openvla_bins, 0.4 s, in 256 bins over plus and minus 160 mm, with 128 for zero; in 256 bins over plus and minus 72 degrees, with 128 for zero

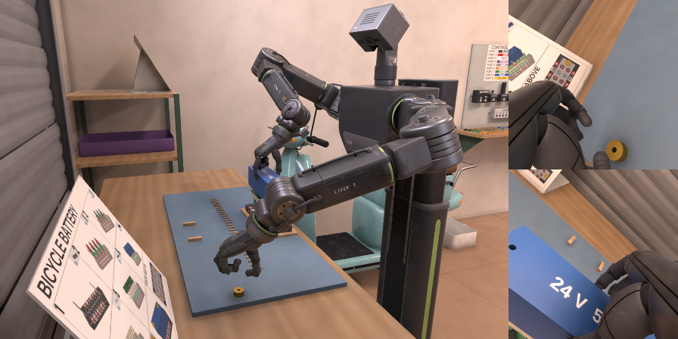R 37 17 1099, 1 97 24, -95 9 -29, 35, tips 13 6 105, 13 70 105, 5 38 53, -9 36 47, -18 35 42. L -33 218 759, 1 97 26, 97 5 -22, 18, tips 14 -18 90, 14 -61 92, 5 -36 63, -9 -33 56, -18 -33 50. Base. Camera 461, -1 -97 -26

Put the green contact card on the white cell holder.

127 132 129 127 128 128 63 128 128 128 128 128 128 128 128 128 128 128 128 128 128 128 128 128 128 128 128 128 59 128 128 128 128 128 128 128 128 128 128 128 128 128 128 128 128 128 128
